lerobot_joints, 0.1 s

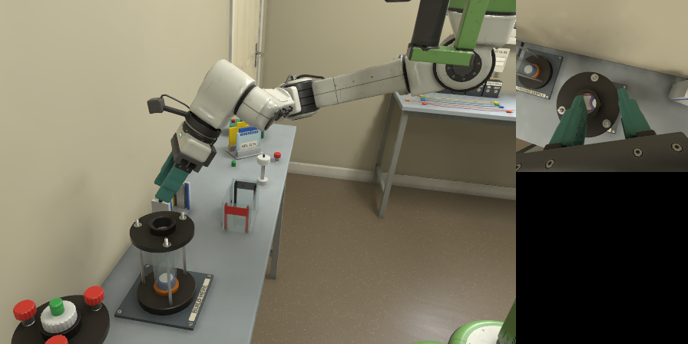R joints 10 68 -80 106 43 -89 -121, 861 353 244, 45 26 -85, 50 -87 0, 43. Torso joints 548. Base. Camera 546 929 619, 20 -86 -46, -97 -25 5
{"j1.pos": 9.8, "j2.pos": 67.8, "j3.pos": -80.3, "j4.pos": 106.1, "j5.pos": 43.1, "j6.pos": -88.5, "j7.pos": -121.2, "grip.pos": 46, "t1.pos": 548.2, "forward.pos": 0.0, "left.pos": 0.0, "turn_left.pos": 0.0}

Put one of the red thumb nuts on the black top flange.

{"j1.pos": 15.9, "j2.pos": 66.5, "j3.pos": -80.1, "j4.pos": 109.4, "j5.pos": 43.1, "j6.pos": -91.3, "j7.pos": -119.7, "grip.pos": 40, "t1.pos": 548.2, "forward.pos": -0.2, "left.pos": 0.2, "turn_left.pos": 0.0}
